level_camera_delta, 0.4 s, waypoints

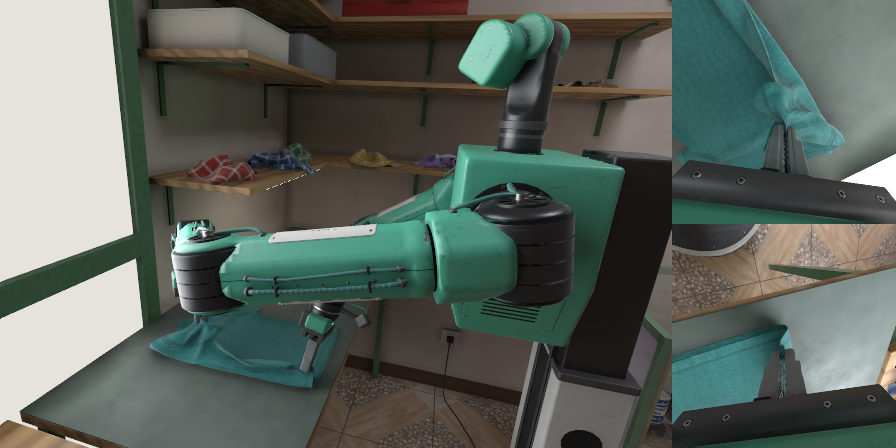R -38 537 710, -28 93 -25, -23 -32 -92, 5. L -307 488 808, 0 100 0, -88 0 -47, 3. Base. Camera 1387, 1 28 96, 100 -5 0

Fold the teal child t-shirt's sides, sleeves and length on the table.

R505508518488500504502 L504526534500478500497 B500500500
